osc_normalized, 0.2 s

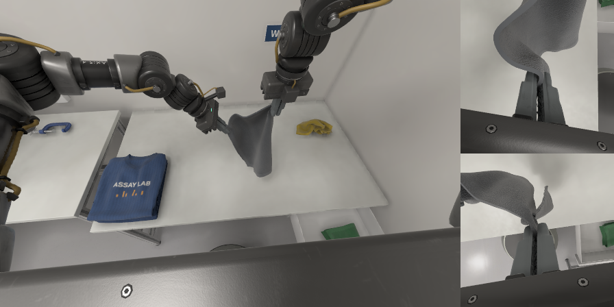R 500 -175 1234, 12 0 -99, 7 -100 1, 3. L 545 -27 1121, 4 -60 -80, -98 12 -14, 4. Base. Head -5 55. Camera 122 -6 1573, 57 -5 -82, -9 -100 0

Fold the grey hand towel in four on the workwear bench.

[0.020, -0.021, -0.002, -0.027, -0.030, 0.209, 0.99, 0.001, 0.043, 0.066, 0.077, -0.037, 0.042, 0.89, 0.000, 0.000, 0.000, 0.000, 0.000]
